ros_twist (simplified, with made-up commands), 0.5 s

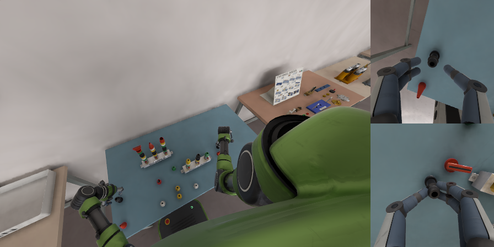R 424 -508 861, -5 12 -99, -43 89 13, 13, tips 0 -15 143, 12 16 145, -12 15 146. L 383 319 896, -4 13 -99, 26 -95 -14, 45, tips 0 31 145, 12 -30 147, -12 -31 146. Base. Camera 100 -33 1788, 55 -26 -79, -43 -90 0

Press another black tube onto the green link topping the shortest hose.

right_twist: {linear: {x: -0.007, y: 0.019, z: 0.105}, angular: {x: 0.00, y: 0.00, z: 0.00}}
right_gripper: {position: 0.000}
right_thumb: {thumb_x: 0.000, thumb_y: -0.004, thumb_z: 0.006}
right_index: {index_x: 0.000, index_y: 0.001, index_z: 0.002}
right_middle: {middle_x: 0.000, middle_y: 0.003, middle_z: 0.004}
left_twist: {linear: {x: 0.000, y: 0.000, z: 0.000}, angular: {x: 0.00, y: 0.00, z: 0.00}}
left_gripper: {position: 0.045}
left_thumb: {thumb_x: 0.000, thumb_y: 0.000, thumb_z: 0.000}
left_index: {index_x: 0.000, index_y: 0.000, index_z: 0.000}
left_middle: {middle_x: 0.000, middle_y: 0.000, middle_z: 0.000}
cmd_vel: {linear: {x: 0.000, y: 0.000}, angular: {z: 0.000}}
